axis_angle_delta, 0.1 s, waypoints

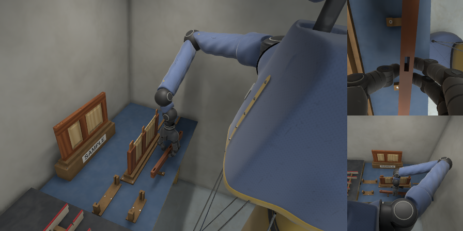R 445 -239 101, -7 0 -100, -99 14 7, 13, tips 0 -18 176, 15 17 177, -15 18 177. Base. Camera 246 601 972, 19 -80 -58, -95 -30 11

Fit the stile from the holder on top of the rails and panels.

position: -3.1 0.1 8.6; rotation: -0.26 0.42 -0.87 26.3; gripper: 0.0; thumb: 0.0 2.0 -0.9; index: 0.0 -1.6 -0.7; middle: 0.0 -1.5 -0.6
base: 0.0 0.0 0.0
